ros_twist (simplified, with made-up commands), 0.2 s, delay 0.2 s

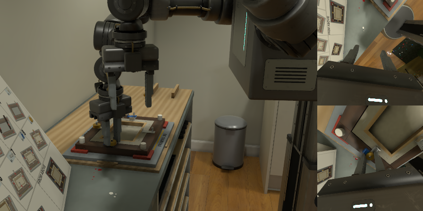R 478 62 63, 0 0 -100, -69 -73 0, 24. L 397 250 236, 0 0 -100, -96 -28 0, 64. Base. Camera 301 968 472, 5 -95 -32, -100 -5 1

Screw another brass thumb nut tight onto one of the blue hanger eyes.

right_twist: {linear: {x: 0.003, y: -0.001, z: -0.001}, angular: {x: 0.00, y: 0.00, z: 0.02}}
right_gripper: {position: 0.039}
left_twist: {linear: {x: 0.000, y: 0.000, z: 0.000}, angular: {x: 0.00, y: 0.00, z: 0.00}}
left_gripper: {position: 0.064}
cmd_vel: {linear: {x: 0.000, y: 0.000}, angular: {z: 0.00}}
